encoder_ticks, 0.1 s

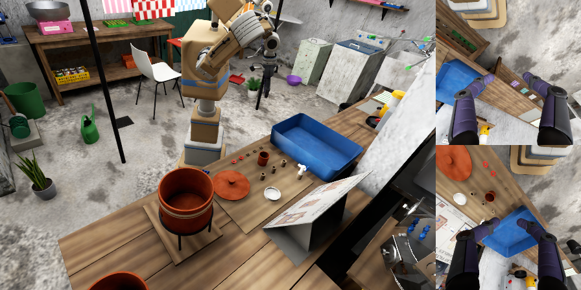R joints 149 37 -116 129 -71 36 88, 309 -254 385, 12 0 -99, 0 100 -1, 30, tips 0 -23 146, 0 23 147. L joints 148 38 -106 122 -84 42 80, 314 255 429, 13 0 -99, 0 100 1, 51, tips 0 35 146, 0 -33 147. Torso joints 581. Base. Camera 123 -1299 907, -1 76 -65, 99 9 9
3749,2470,730,3516,1243,2460,3053,30,0,-23,146,0,23,147,3734,2475,839,3431,1098,2520,2961,51,0,35,146,0,-33,147,581,0,0,2048

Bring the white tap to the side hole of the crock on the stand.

3751,2472,731,3520,1243,2460,3055,30,0,-23,146,0,24,147,3735,2476,841,3434,1098,2522,2964,51,0,35,146,0,-34,147,581,36,29,2089
